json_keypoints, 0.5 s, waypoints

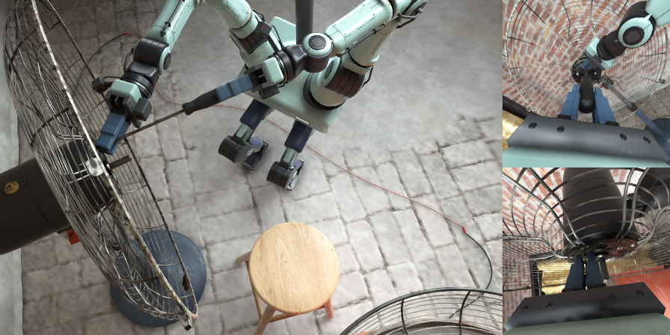R 584 -107 1064, 97 22 -2, -2 1 -100, 9. L 373 22 1070, 85 -53 -2, -30 -44 -85, 26. Camera 762 321 1775, -36 -21 -91, -51 86 1
{"right": {"points": [467.5, -133.4, 1066.3, 584.8, -106.8, 1078.7, 584.1, -106.6, 1049.2]}, "left": {"points": [271.1, 85.9, 1072.4, 366.0, 12.3, 1050.0, 379.8, 32.7, 1089.3]}}

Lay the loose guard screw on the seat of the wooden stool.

{"right": {"points": [467.5, -132.7, 1066.3, 584.8, -106.3, 1074.0, 584.3, -106.1, 1053.8]}, "left": {"points": [259.0, 93.4, 1073.8, 357.7, 25.3, 1062.1, 363.7, 34.2, 1079.3]}}
